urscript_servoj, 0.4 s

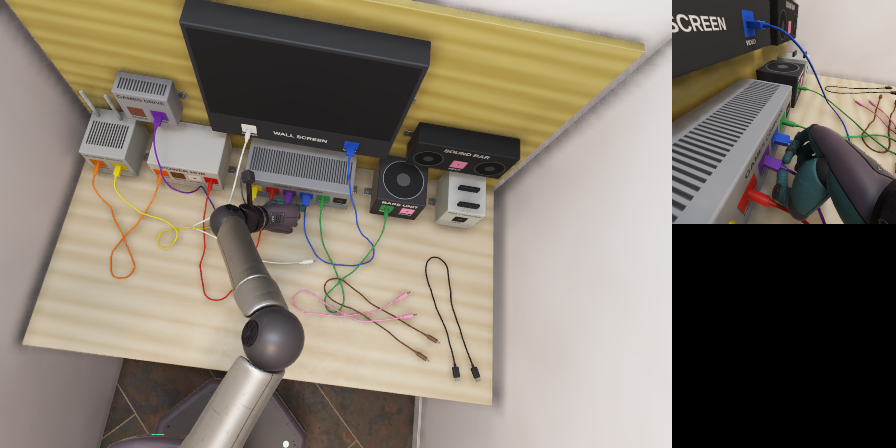R joints 23 66 42 78 76 -64 -17, 726 -91 52, 55 0 -84, -1 -100 0, 2, tips 18 34 107, 18 59 108, 7 44 65, -10 41 58, -21 41 53. Torso joints 621. Base. Camera 309 -151 1158, 33 -6 -94, 11 -99 11
servoj([0.3987, 1.1473, 0.7395, 1.3630, 1.3269, -1.1219, -0.3054])
rq_move(249)
set_thumb([0.018, 0.034, 0.107])
set_index([0.018, 0.059, 0.108])
set_middle([0.007, 0.044, 0.065])
set_ring([-0.010, 0.041, 0.058])
set_little([-0.021, 0.041, 0.053])
set_torso([0.621])
set_base([0.000, 0.000, 0.0000])

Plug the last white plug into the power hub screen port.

servoj([0.3890, 1.1578, 0.7409, 1.3295, 1.3359, -1.1224, -0.3286])
rq_move(255)
set_thumb([0.020, 0.052, 0.095])
set_index([0.022, 0.041, 0.097])
set_middle([0.007, 0.046, 0.063])
set_ring([-0.010, 0.042, 0.056])
set_little([-0.022, 0.042, 0.051])
